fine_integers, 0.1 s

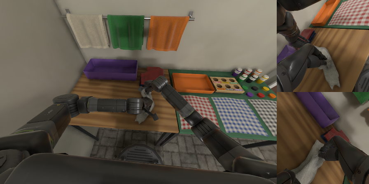R 515 -22 841, 0 0 -100, 92 39 0, 0, tips 17 38 126, 22 52 126, 7 50 127, -13 47 121, -28 49 109. L 367 -23 841, 0 0 -100, -86 51 0, 0, tips 14 -40 126, 23 -51 126, 1 -50 126, -13 -47 122, -28 -49 109. Base. Head 5 52. Camera 74 7 1419, 60 5 -80, 9 -100 0
51544,-2170,84113,-17354,-26133,19,0,1677,3850,12601,2167,5221,12623,703,4980,12694,-1262,4711,12118,-2770,4864,10947,36667,-2334,84076,15620,-27244,34,0,1365,-3981,12604,2264,-5102,12591,146,-5002,12574,-1265,-4706,12178,-2800,-4876,10936,0,0,0,874,9055

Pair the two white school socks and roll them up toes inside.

51527,-1990,83229,-17353,-26129,8,0,1950,7890,10513,1876,3019,11623,474,3657,11959,-1259,4786,12112,-2711,4937,10933,36645,-2153,83210,15622,-27247,16,46,2025,-8226,10543,1792,-2889,11513,474,-3861,12040,-1264,-4698,12177,-2790,-4872,10937,-4,-3,-1,878,9046
